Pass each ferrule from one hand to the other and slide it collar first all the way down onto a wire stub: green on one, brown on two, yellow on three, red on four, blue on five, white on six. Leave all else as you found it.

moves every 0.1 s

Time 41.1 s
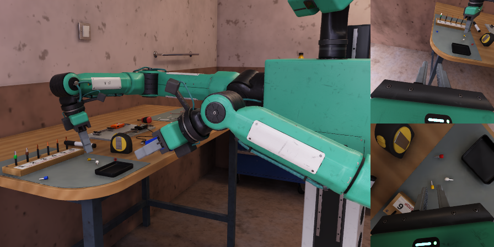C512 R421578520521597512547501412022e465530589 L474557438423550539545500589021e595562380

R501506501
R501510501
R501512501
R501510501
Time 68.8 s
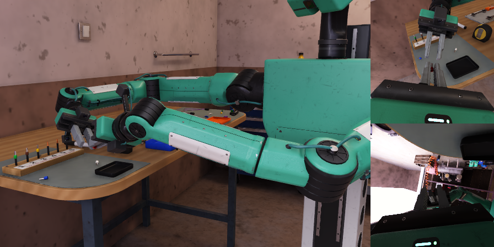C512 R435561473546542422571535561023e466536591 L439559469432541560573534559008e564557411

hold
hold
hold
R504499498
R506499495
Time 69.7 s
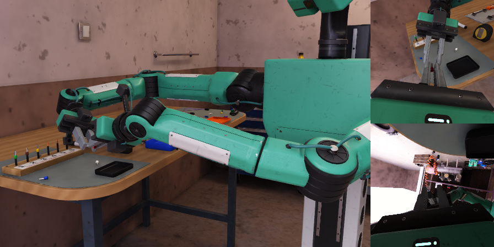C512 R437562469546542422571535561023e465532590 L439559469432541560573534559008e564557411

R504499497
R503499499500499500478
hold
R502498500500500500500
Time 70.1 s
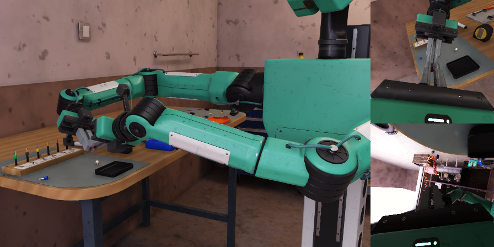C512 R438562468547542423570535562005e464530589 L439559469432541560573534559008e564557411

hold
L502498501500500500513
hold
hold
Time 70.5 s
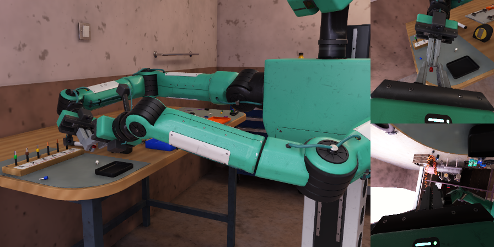C512 R438562468547542422571535562004e464530589 L439559469432541560573534559021e564557411

L502499500
hold
R501499503 L504499498
R499498505 L507498495
R493498510503501503500 L513497489501499499500
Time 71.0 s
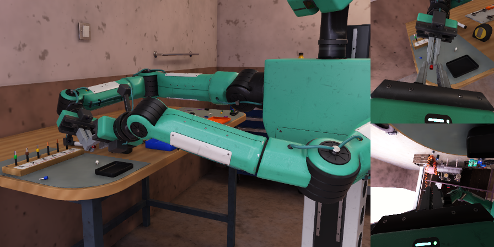C512 R438562469547542422571535562004e465531589 L441559469432541560573534559021e565557409

R488497516507501506500 L518496482501498498500
R483497522512502510500 L525495476503495497500
R479497526516502514500 L531495472505492495500
R474497530520503517500 L538495466507488492500e533503463
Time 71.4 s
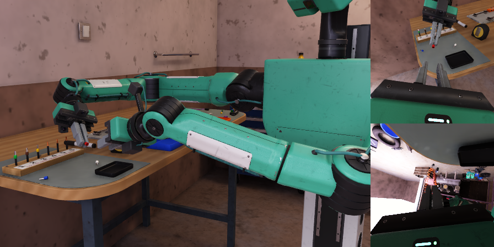C512 R430561477537560429567535565004e466535591 L450558459429542557570528566021e574558397

R472497532523503519500 L543494462508485490500e537501462
R471498533524503520500 L545493460509484490500
R470499533525502520500 L544494461509484490500
R470499534525502519500 L538495468508486491500
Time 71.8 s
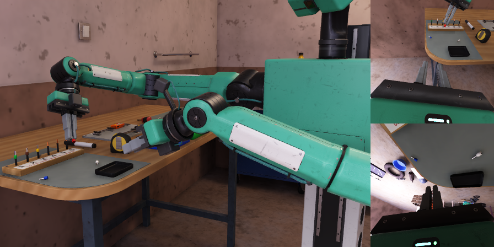C512 R416561491513587453561530573004e465532590 L468556442424546545555509583021e591558381

R470500534525502519500 L529496475506490493500
R469502535525503519500 L518497485504494495500
R469501535526503519500e496485493 L510498492502497497500
R469502535526502518500 L505499497
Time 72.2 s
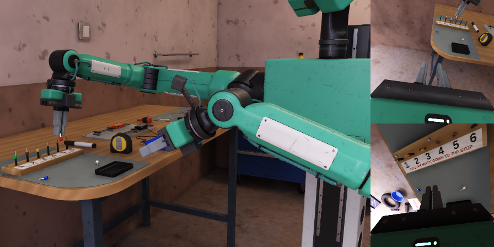C512 R402561506486598486558519579004e464526588 L477555435423550540546500589021e599557376

R471502534526502517500
R473501532524502516500
R477501528521501514500
R483501521516501511500
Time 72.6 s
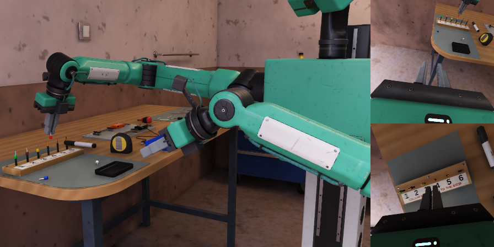C512 R390562519464591520557505582004e463522585 L477555434423550540546500589021e599557376

R489501514511501508500
R496500507506500504500
R500500503
hold
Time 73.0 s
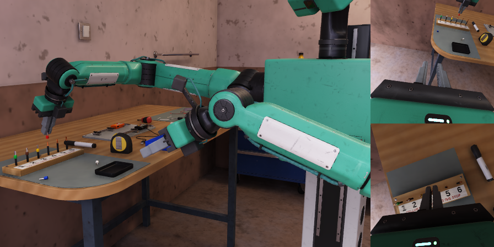C512 R387563523458586529558501582004e462520584 L477555435423550540546500589021e599557376

hold
hold
R501500500
R501501501501500500500
R501502501
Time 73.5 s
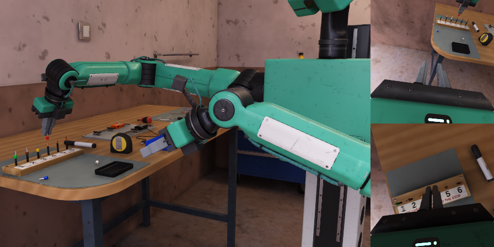C512 R386564523458586530558500582004e462520584 L477555435423550540546500589021e599557376

R501504501
R502506500
R502508501
R502509501
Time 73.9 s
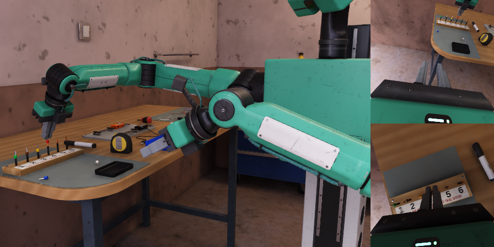C512 R386567523458586530558500582004e462521584 L477555435423550540546500589021e599557376

R501509501
R501508500
R502506500
R502503500
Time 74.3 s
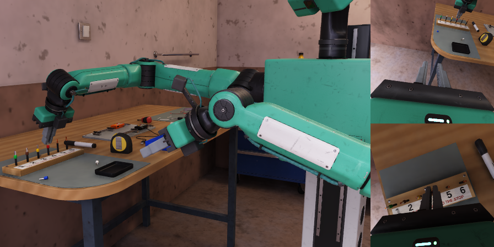C512 R386571523458586530558500582004e462521584 L477555435423550540546500589021e599557376

R501501501
hold
hold
R502500501501500500518
hold
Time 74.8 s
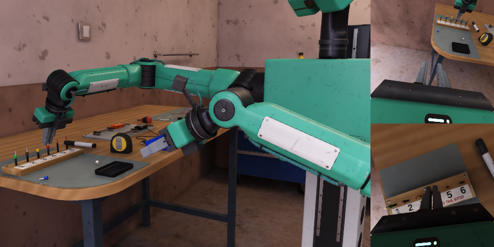C512 R386571523458586530558500582012e462521584 L477555435423550540546500589021e599557376

hold
R501497500
R502495500
R503492499
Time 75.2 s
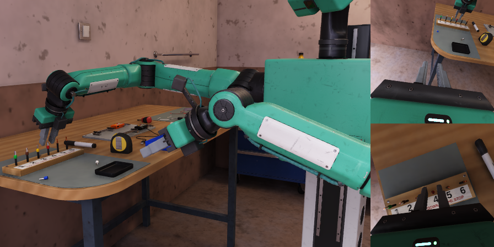C512 R386571523458585530558499582022e462521584 L477555435423550540546500589021e599557376

R504487497499499500500
R506481493499498500500e498497496
R509483485500493499500
R511492475500487498500
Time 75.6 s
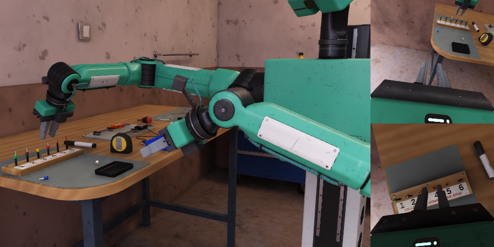C512 R388565519457586528553499585022e462520583 L477555435423550540546500589021e599557376

R513501463499480498500
R516510451498474498500
R518516444498470499500
R519518442499468500500e493489482
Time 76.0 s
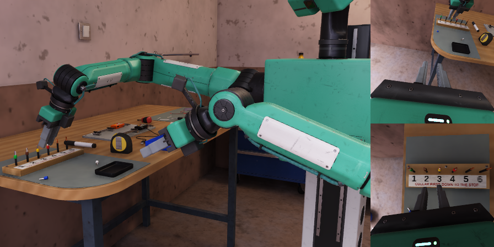C512 R395569500453587511521499598022e460514579 L477555435423550540546500589021e599557376

R519517446499470501500e493490481
R516514453499474502500e494490482
R512510465499480502500
R509506478499487502500
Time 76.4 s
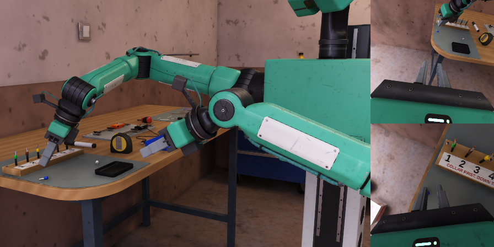C512 R401576480450586492483499599022e458511571 L477555435423550540546500589021e599557376

R505502489499493501500
hold
hold
hold
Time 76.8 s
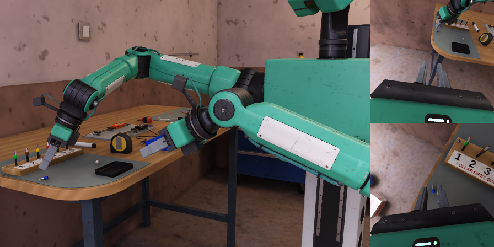C512 R402577477450586489477500597022e457510571 L477555435423550540546500589021e599557376

hold
hold
hold
R500498501
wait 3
R502502500
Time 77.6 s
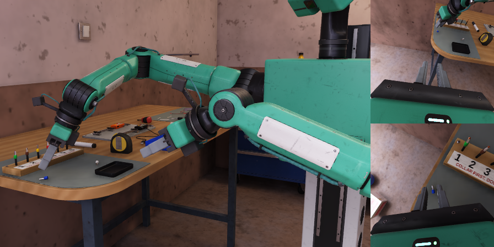C512 R402577477450586489477500597022e458510571 L477555435423550540546500589021e599557376

R502507500
R502511500
R501512500
R502511500
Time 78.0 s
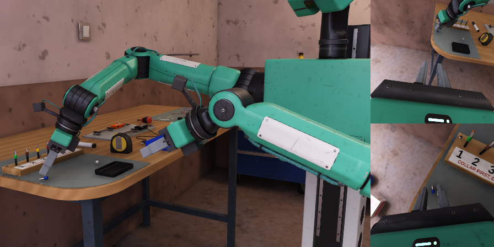C512 R402581477450586489477499597022e457511570 L477555435423550540546500589021e599557376

R502508500
R502504501
R501501501500500501484
R501500500
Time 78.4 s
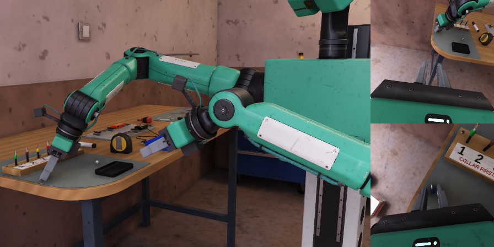C512 R402584477450586489477499597022e457511569 L477555435423550540546500589021e599557376

hold
hold
hold
R502495501
R504491500500501500500
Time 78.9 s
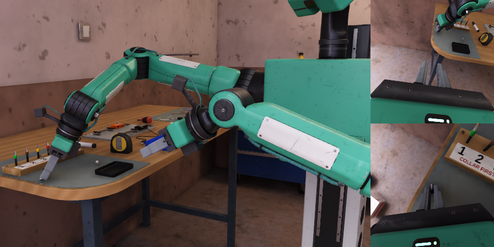C512 R402584477450586489477499597009e457511569 L477555435423550540546500589021e599557376

R511486499500505499500
R520482498500510499500
R533484497500516498500e499488490
R545489496500522498500e497485481
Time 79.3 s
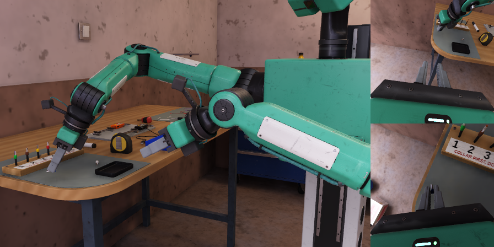C512 R410578476450587495491500600009e457508568 L477555435423550540546500589021e599557376

R555496495500527499500e496481470
R559501494501529500500e496478462
R553508495501526501500e496482460
R542513496501521501500e496488462
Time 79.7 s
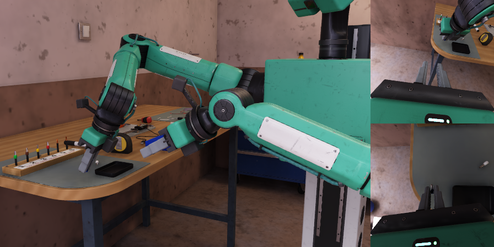C512 R432579475452587515530500595009e456500554 L477555434423550540546500589021e599558376

R528515499501514501500e496495472
R517513500500508501500
R508508500
hold
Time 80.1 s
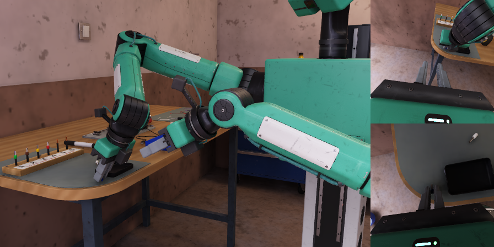C512 R440584474453586522543501590009e454498546 L477555435423550540546500589021e599557376

R501499500500500499500
hold
hold
hold
R502499501500500500514
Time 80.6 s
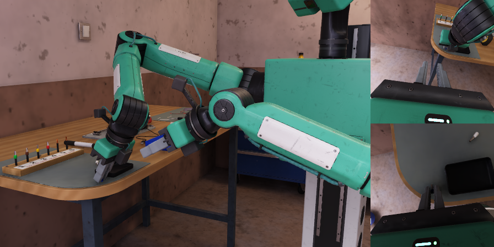C512 R440585474454586522543500590009e454499546 L477555435423550540546500589021e599557376

hold
R501499500
hold
R502497500
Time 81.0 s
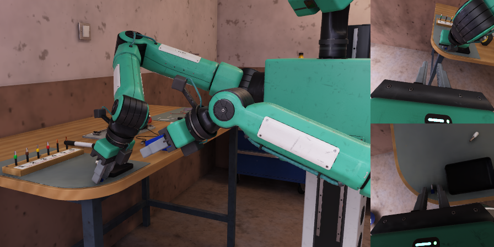C512 R440585474454586522543500590023e454499546 L477555435423550540546500589021e599557376

R503493500
R503486499
R504479498498500499500
R504477498494500497500
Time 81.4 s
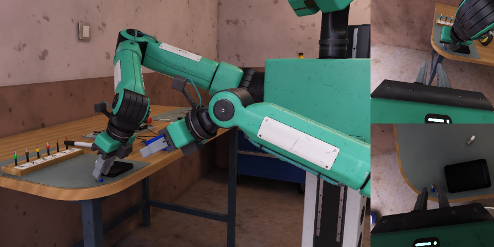C512 R441580474455587521543501590023e455497548 L477555435423550540546500589021e599557376

R502481499489500494500
R499487500484500490500 L501499501
R496492500480500487500 L500500502
R495493500477500484500 L495503507
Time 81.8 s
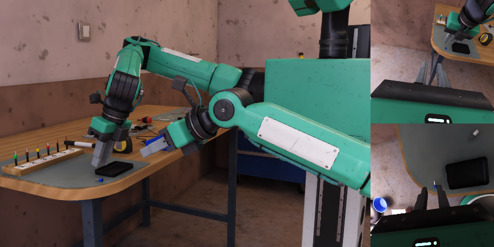C512 R441574473468595501544515588023e457504564 L477555435423550540546500589021e599557376

R496492500475500483500 L489506513
R496492500475501481500 L481511522500499500500
R496491500476501480500 L473515531
R496490500476500480500 L467519537
